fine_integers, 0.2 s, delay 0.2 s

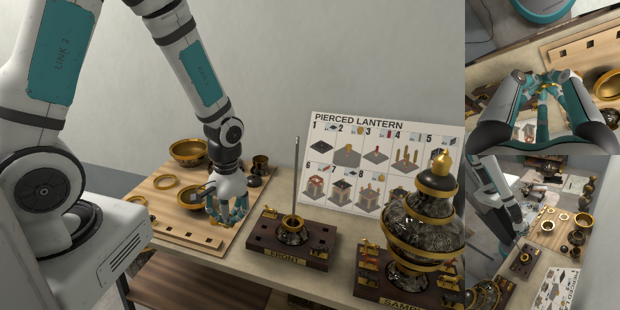R 382 -163 113, 2 2 -100, 96 26 2, 11, tips 0 -13 145, 14 -6 145, 7 12 145, -7 10 145, -13 -4 145. Base. Camera -187 -435 641, 80 36 -48, 38 -92 -5
38151,-16284,11344,19033,24948,353,1051,0,-1331,14495,1426,-611,14529,727,1214,14531,-733,989,14463,-1250,-424,14470,0,0,0

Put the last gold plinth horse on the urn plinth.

38511,-28122,12016,18906,24805,681,818,0,-1322,14494,1262,-367,14427,641,897,14371,-769,980,14406,-1129,-380,14408,-17,17,-2
